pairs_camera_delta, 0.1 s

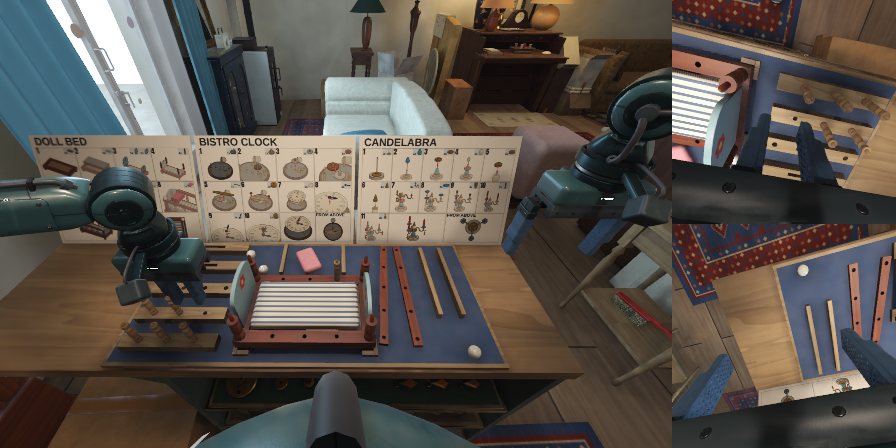R 331 33 412, 0 75 66, -100 -1 2, 110. L -255 125 460, 0 75 66, -100 0 1, 28. Base. Head 0 41. Camera 562, 0 -75 -66

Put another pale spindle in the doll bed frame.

R: position x=+0 y=+0 z=+0 | L: position x=-25 y=+27 z=+8 rotation rx=+0.0 ry=-0.3 rz=+0.4 | base forward=+0 left=+0 turn_left=+0.0 | head pan=-0.1 tilt=-0.1
